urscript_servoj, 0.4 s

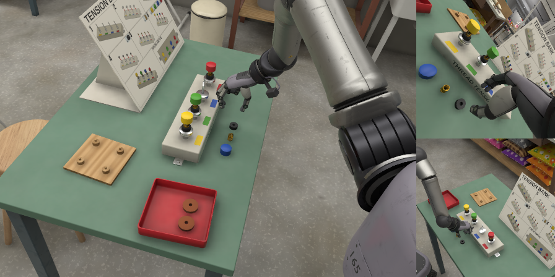R joints 150 49 -77 100 90 -49 -135, 194 -579 72, 0 0 -100, 94 -35 0, 42, tips 13 12 104, 20 66 106, 6 66 105, -8 34 55. Torso joints 774. Base. Camera 399 200 724, -13 -70 -70, -99 9 10
servoj([2.6246, 0.8594, -1.3387, 1.7524, 1.5740, -0.8604, -2.3581])
rq_move(123)
set_thumb([0.013, 0.012, 0.104])
set_index([0.020, 0.066, 0.106])
set_middle([0.006, 0.066, 0.105])
set_ring([-0.008, 0.034, 0.055])
set_torso([0.774])
set_base([0.000, 0.000, 0.0000])

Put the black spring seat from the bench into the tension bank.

servoj([2.6272, 0.9462, -1.3207, 1.7585, 1.6348, -0.8380, -2.4792])
rq_move(122)
set_index([0.020, 0.067, 0.106])
set_base([0.000, 0.000, 0.0003])
